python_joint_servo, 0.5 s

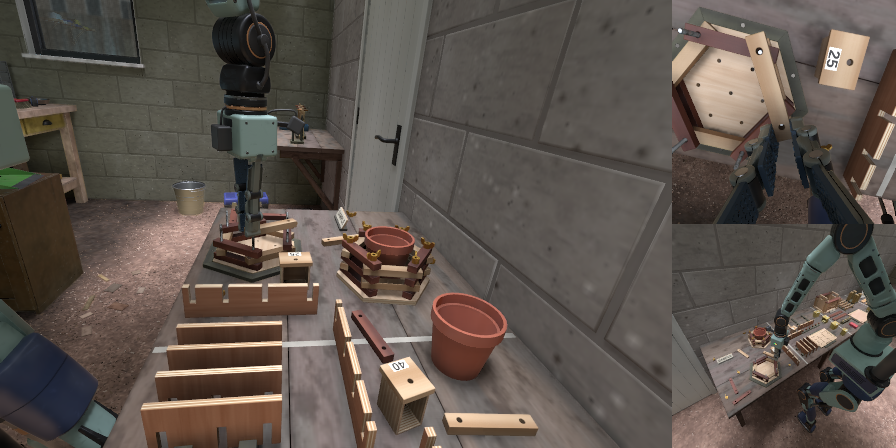R joints -47 41 -1 119 2 20 14, 323 298 104, 1 0 -100, 50 -87 0, 16. Torso joints 364. Base. Camera 379 -252 334, 16 91 -38, 99 -14 8
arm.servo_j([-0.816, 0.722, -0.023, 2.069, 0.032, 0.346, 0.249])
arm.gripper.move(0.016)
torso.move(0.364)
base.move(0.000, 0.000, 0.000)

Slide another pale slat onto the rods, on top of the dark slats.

arm.servo_j([-0.814, 0.789, -0.020, 2.052, 0.033, 0.294, 0.249])
arm.gripper.move(0.008)
